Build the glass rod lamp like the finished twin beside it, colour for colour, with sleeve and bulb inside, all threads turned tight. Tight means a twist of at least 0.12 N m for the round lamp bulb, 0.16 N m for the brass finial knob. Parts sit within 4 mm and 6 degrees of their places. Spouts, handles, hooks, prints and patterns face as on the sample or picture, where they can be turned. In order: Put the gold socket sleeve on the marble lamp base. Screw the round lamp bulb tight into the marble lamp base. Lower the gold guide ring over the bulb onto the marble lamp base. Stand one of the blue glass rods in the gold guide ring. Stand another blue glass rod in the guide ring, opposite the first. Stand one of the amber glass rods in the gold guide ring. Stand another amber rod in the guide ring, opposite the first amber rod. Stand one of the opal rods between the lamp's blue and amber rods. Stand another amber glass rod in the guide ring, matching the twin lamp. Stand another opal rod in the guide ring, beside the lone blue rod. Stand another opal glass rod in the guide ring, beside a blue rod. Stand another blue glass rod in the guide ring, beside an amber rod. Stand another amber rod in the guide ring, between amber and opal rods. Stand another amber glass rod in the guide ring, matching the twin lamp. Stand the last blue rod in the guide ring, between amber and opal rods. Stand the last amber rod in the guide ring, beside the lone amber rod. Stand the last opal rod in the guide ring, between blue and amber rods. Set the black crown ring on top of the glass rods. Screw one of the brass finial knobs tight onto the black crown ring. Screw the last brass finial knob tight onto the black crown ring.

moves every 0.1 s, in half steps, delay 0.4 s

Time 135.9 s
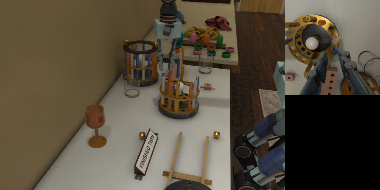C530 R526613518499600499401499485026e604507497

R543508621502498499500
R543514621502498499500e491514544
R544520623500498500500e488520547
R541530613500498500500e486524552
R536540602502498499500
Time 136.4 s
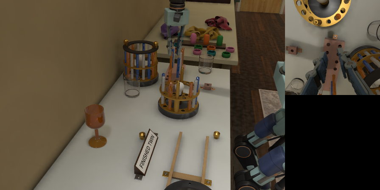C530 R536612548499600499401499483026e606506509

R528552576
R514562540
R504564514
R501560502
R500542500
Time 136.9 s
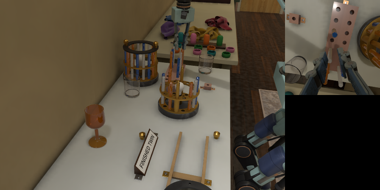C530 R548622580500600499402500481026e602513523

R499518498
R499502498
hold
hold
R500500500500500500474
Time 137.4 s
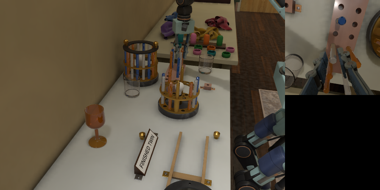C530 R548635582500600499402500481026e599518526

hold
hold
hold
hold
hold
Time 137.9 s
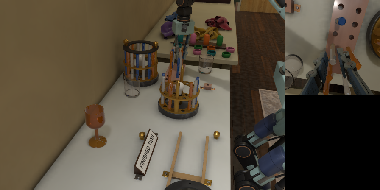C530 R548635581500600499402500481014e599518526

R500488500
R500466500
R500440500
R501420497
R501406486
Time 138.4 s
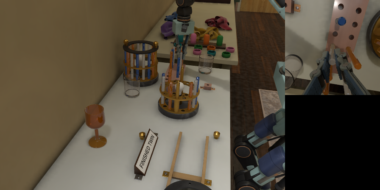C530 R548633582500600499402500481012e599517526

R502394471
R505390453500502500500
R507398433
R510418413499502498500
R509438397
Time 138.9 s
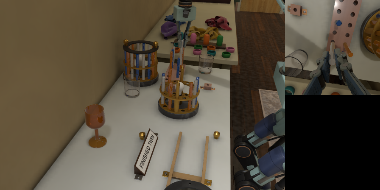C530 R548611579500600500402500481012e607509520

R511460385499502498500
R513478379
R510496378497502499500
R510510378497502499500
R512524377
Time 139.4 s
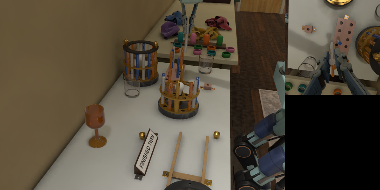C530 R551590551500600501401500483012e622498506

R512536382
R509550397499502498500
R508560414
R505558441498502501500
R503548473
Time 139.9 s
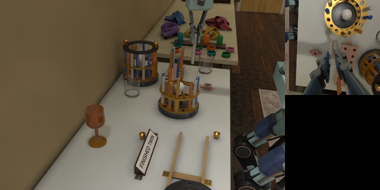C530 R555596518500600500401500485012e634493498

R501530495
R498512501
R498502501
hold
hold
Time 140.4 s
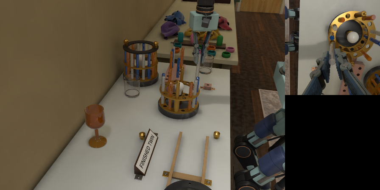C530 R556608508500600500401500486012e632494496

R501514502
R503528501499500498500
R500538500
R500540500
R500546500
R500548500
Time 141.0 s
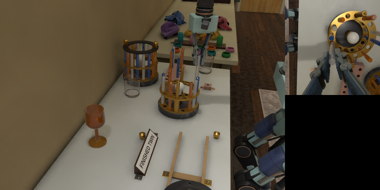C530 R556610508500600500401500486012e630495496

R500548500
R501544502
R500534500
R500522500
R500510500
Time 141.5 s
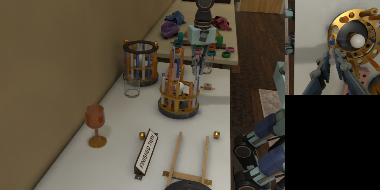C530 R556623508501600499401501486012e622497495

hold
hold
R500500500500500500513
hold
hold
